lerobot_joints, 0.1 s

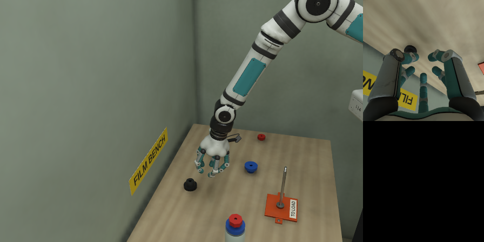R joints 13 52 100 0 15 -72, 631 -136 930, 22 -5 -97, 51 86 7, 43, tips 0 -30 147, 28 -9 146, 17 24 146, -17 24 147, -28 -9 147. Torso joints 858. Base. Camera 767 764 1675, -4 -86 -51, -99 9 -6
{"j1.pos": 13.5, "j2.pos": 51.8, "j3.pos": 99.8, "j4.pos": 0.1, "j5.pos": 15.2, "j6.pos": -72.2, "grip.pos": 27, "thumb_x.pos": 0.0, "thumb_y.pos": -30.1, "thumb_z.pos": 146.5, "index_x.pos": 28.0, "index_y.pos": -8.8, "index_z.pos": 146.0, "middle_x.pos": 17.1, "middle_y.pos": 23.7, "middle_z.pos": 146.3, "ring_x.pos": -17.4, "ring_y.pos": 23.9, "ring_z.pos": 146.7, "little_x.pos": -28.1, "little_y.pos": -8.9, "little_z.pos": 146.7, "t1.pos": 857.7, "forward.pos": 0.0, "left.pos": 0.0, "turn_left.pos": 0.0}

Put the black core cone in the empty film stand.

{"j1.pos": 14.4, "j2.pos": 56.7, "j3.pos": 90.7, "j4.pos": 0.1, "j5.pos": 22.7, "j6.pos": -72.1, "grip.pos": 40, "thumb_x.pos": 0.0, "thumb_y.pos": -41.1, "thumb_z.pos": 146.5, "index_x.pos": 39.0, "index_y.pos": -12.8, "index_z.pos": 146.0, "middle_x.pos": 24.1, "middle_y.pos": 32.7, "middle_z.pos": 146.3, "ring_x.pos": -24.4, "ring_y.pos": 32.9, "ring_z.pos": 146.7, "little_x.pos": -39.1, "little_y.pos": -12.9, "little_z.pos": 146.7, "t1.pos": 857.6, "forward.pos": 0.0, "left.pos": 0.0, "turn_left.pos": 0.0}
